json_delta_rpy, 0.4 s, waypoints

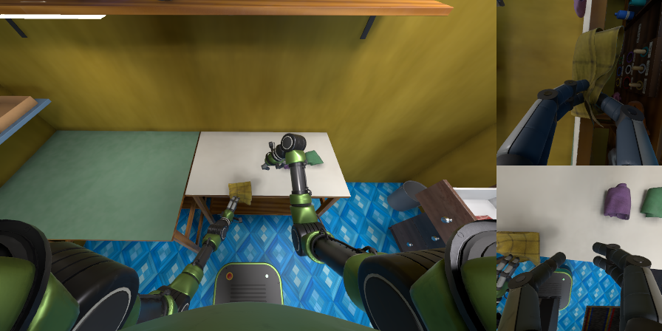R 599 -131 207, 29 -10 -95, 23 -96 17, 40, tips 0 -29 146, 12 28 146, -12 28 146. L 515 68 6, 93 -36 1, 1 0 -100, 0, tips 0 18 144, 12 6 144, -12 3 144. Base. Head 0 54. Camera 106 0 907, 58 0 -81, 0 -100 0

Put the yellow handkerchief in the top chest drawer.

{"right": {"position": {"x": 0.0, "y": 0.0, "z": 0.1}, "thumb": {"thumb_x": 0.0, "thumb_y": -0.3, "thumb_z": -0.7}, "index": {"index_x": 0.0, "index_y": 0.7, "index_z": -0.2}, "middle": {"middle_x": 0.0, "middle_y": 0.1, "middle_z": -0.1}}, "left": {"position": {"x": 45.1, "y": -11.5, "z": 88.8}, "rotation": {"roll": 10.7, "pitch": 25.9, "yaw": 0.5}, "thumb": {"thumb_x": 0.0, "thumb_y": -11.0, "thumb_z": -4.0}, "index": {"index_x": 0.0, "index_y": 5.8, "index_z": -2.4}, "middle": {"middle_x": 0.0, "middle_y": 5.5, "middle_z": -2.8}}, "base": {"forward": -0.1, "left": 0.0, "turn_left": 0.0}}
